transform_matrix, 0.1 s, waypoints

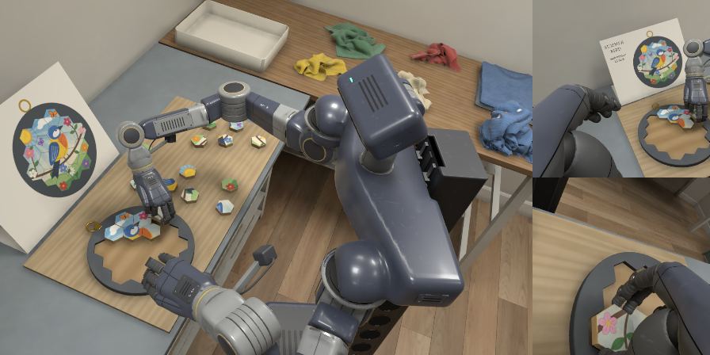R 486 -175 58, -1 0 -100, -61 79 1, 44, tips 15 14 124, 24 74 126, 6 73 125, -10 42 58, -22 41 53. L 377 216 385, -2 -50 -87, -89 41 -21, 96, tips 15 12 123, 21 -106 124, 4 -106 125, -13 -107 122, -28 -104 102. Base. Camera 345 646 1122, -11 -67 -73, -99 2 13
right matrix: -0.794 -0.608 -0.006 0.486 -0.608 0.794 0.002 -0.175 0.003 0.005 -1.000 0.058; gripper: 0.044; thumb: 0.015 0.014 0.124; index: 0.024 0.074 0.126; middle: 0.006 0.073 0.125; ring: -0.010 0.042 0.058; little: -0.022 0.041 0.053
left matrix: -0.460 -0.888 -0.022 0.377 -0.763 0.408 -0.501 0.216 0.453 -0.214 -0.865 0.385; gripper: 0.096; thumb: 0.015 0.012 0.123; index: 0.021 -0.106 0.124; middle: 0.004 -0.106 0.125; ring: -0.013 -0.107 0.122; little: -0.028 -0.104 0.102
base: 0.000 0.000 0.000

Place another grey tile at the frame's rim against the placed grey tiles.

right matrix: -0.798 -0.602 -0.006 0.486 -0.602 0.798 0.002 -0.174 0.004 0.005 -1.000 0.058; gripper: 0.029; thumb: 0.016 0.022 0.123; index: 0.024 0.071 0.125; middle: 0.006 0.069 0.124; little: -0.021 0.040 0.053
left matrix: -0.460 -0.888 -0.022 0.377 -0.764 0.408 -0.500 0.217 0.453 -0.214 -0.866 0.384
